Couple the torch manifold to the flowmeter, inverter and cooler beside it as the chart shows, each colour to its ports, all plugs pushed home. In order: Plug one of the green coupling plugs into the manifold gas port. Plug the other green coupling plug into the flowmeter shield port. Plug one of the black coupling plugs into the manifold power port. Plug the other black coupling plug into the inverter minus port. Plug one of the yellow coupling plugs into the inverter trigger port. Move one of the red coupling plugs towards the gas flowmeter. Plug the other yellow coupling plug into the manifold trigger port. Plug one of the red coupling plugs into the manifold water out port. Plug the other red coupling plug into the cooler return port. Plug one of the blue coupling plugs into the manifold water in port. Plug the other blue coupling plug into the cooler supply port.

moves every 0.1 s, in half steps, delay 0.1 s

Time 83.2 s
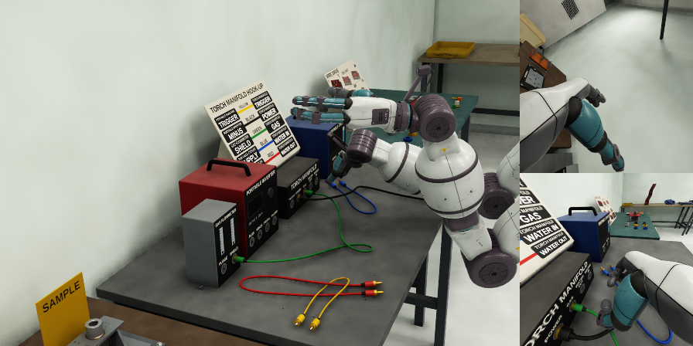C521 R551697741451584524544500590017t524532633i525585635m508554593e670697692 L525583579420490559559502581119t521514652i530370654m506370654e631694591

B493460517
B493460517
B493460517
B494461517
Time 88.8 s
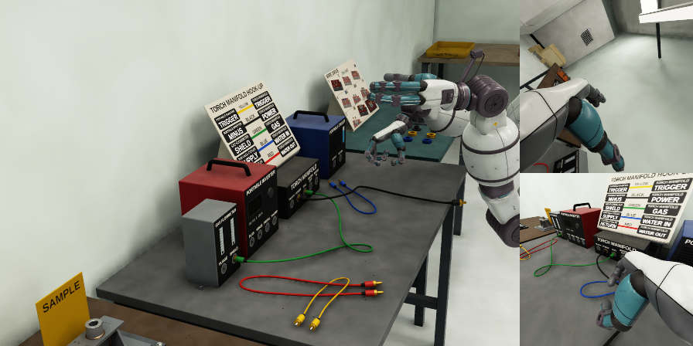C521 R599690749498585447400501506019t524531633i525586635m508554593e727682817 L565583605409490540540502592119t521514652i530370654m506370654e666694641

R529504487499462499500
R529506487499464499500
R529506487499464499500
R529508487499462499500
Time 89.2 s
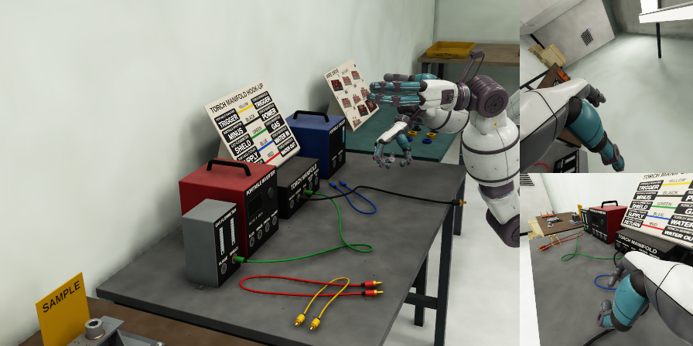C521 R607691745514585449403502475019t524531633i525586635m508554593e726676822 L565583605409490540540502592119t521514652i530370654m506370654e666694641

R529508487499462499500
R529508487499462499500
R531510485499462499500
R529510487500462500500
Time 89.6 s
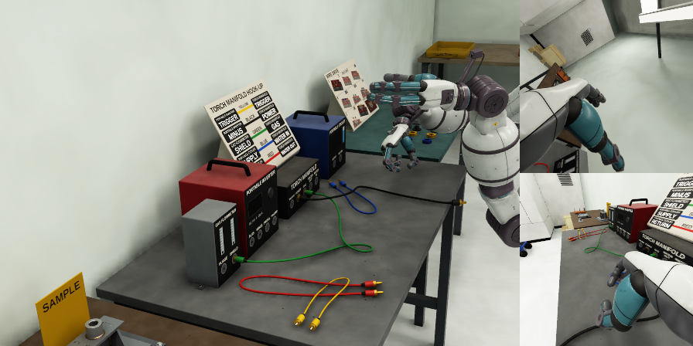C521 R615693742528585455414501449019t524531633i525586635m508554593e723675823 L565583605409490540540502592119t521514652i530370654m506370654e666694641

R531512488501462499500
R531512485500462497500
R531514485500464497500
R529514487500464500500
